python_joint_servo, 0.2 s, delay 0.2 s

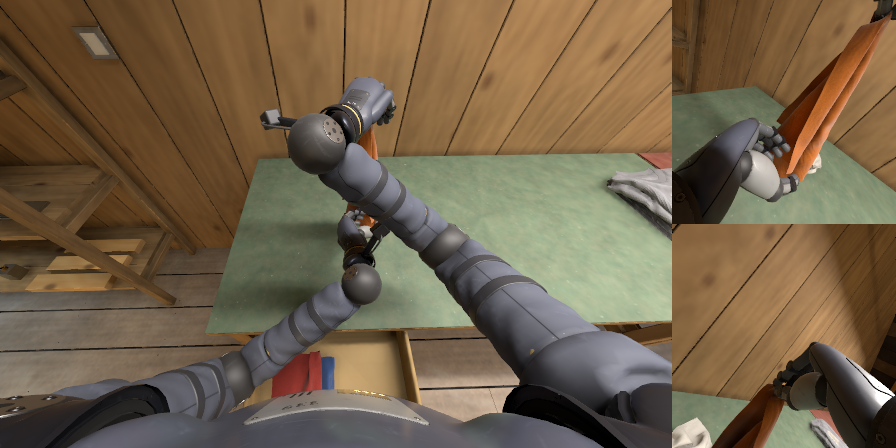R joints 58 0 -51 110 -39 -115 46, 573 -63 1228, 62 -34 -70, 62 -33 71, 0, tips 15 42 124, 22 51 126, 3 48 124, -12 47 122, -27 49 109. L joints 13 -2 -57 111 -46 -77 126, 498 -85 995, 69 -59 -42, -65 -76 0, 34, tips 15 -22 124, 21 -71 126, 4 -71 125, -13 -72 122, -27 -74 109. Torso joints 749. Base. Head 0 52. Camera 125 0 1453, 62 0 -79, 0 -100 0
right.servo_j([1.014, -0.007, -0.894, 1.920, -0.678, -2.007, 0.795])
right.gripper.move(0.000)
right.move_thumb(0.015, 0.042, 0.124)
right.move_index(0.022, 0.051, 0.126)
right.move_middle(0.003, 0.048, 0.124)
right.move_ring(-0.012, 0.047, 0.122)
right.move_little(-0.027, 0.049, 0.109)
left.servo_j([0.230, -0.027, -0.992, 1.937, -0.810, -1.337, 2.201])
left.gripper.move(0.034)
left.move_thumb(0.015, -0.022, 0.124)
left.move_index(0.021, -0.071, 0.126)
left.move_middle(0.004, -0.071, 0.125)
left.move_ring(-0.013, -0.072, 0.122)
left.move_little(-0.027, -0.074, 0.109)
torso.move(0.749)
base.move(0.000, 0.000, 0.000)
head.move(0.000, 0.907)

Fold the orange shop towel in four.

right.move_thumb(0.020, 0.076, 0.106)
right.move_index(0.018, 0.030, 0.116)
right.move_middle(0.005, 0.041, 0.120)
left.servo_j([0.316, -0.027, -1.024, 1.840, -0.769, -1.341, 2.279])
left.move_thumb(0.015, -0.022, 0.125)
